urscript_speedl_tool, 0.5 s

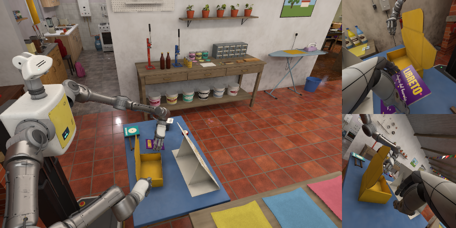R -135 880 630, 20 87 45, 36 -49 79, 17, tips 17 38 133, 24 69 135, 6 74 135, -12 24 95. L -120 927 1046, -35 94 -5, -16 -1 99, 96, tips 9 6 134, 25 -106 136, 7 -107 135, -11 -111 132. Base. Camera 1821, 0 54 84, 100 0 0

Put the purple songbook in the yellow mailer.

speedl(in_tool([0.000, -0.001, -0.001, 0.00, 0.00, 0.00]), a=5) # right
rq_move(214) # right
set_thumb([0.000, 0.000, 0.000]) # right
set_index([0.000, 0.000, 0.000]) # right
set_middle([0.000, 0.000, 0.000]) # right
set_ring([0.000, 0.000, 0.000]) # right
speedl(in_tool([0.044, -0.204, 0.008, 0.00, 0.11, 0.05]), a=5) # left
rq_move(56) # left
set_thumb([0.000, 0.000, 0.000]) # left
set_index([0.000, 0.000, 0.000]) # left
set_middle([0.000, 0.000, 0.000]) # left
set_ring([0.000, 0.000, 0.000]) # left
set_base([0.000, 0.000, 0.000])
